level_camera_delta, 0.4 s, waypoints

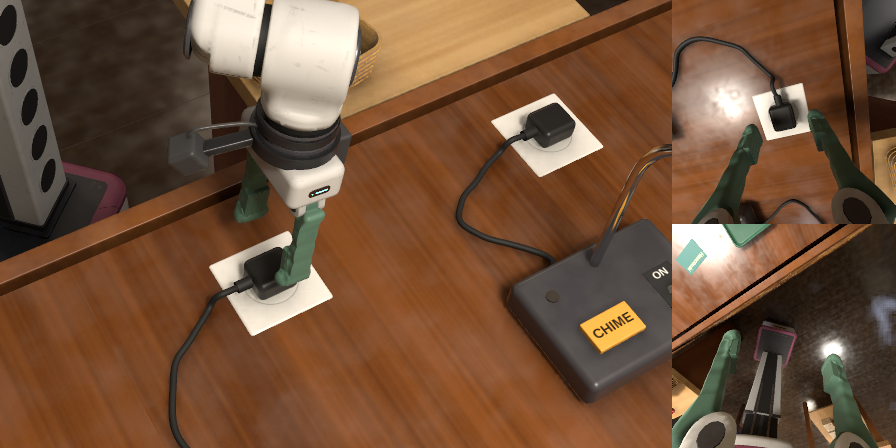R -598 486 407, 0 100 0, -97 0 24, 100. L -12 727 502, -12 99 -8, -51 1 86, 58. Camera 793, 5 81 58, 100 -6 0

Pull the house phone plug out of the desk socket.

R500500500 L500510499500500500500
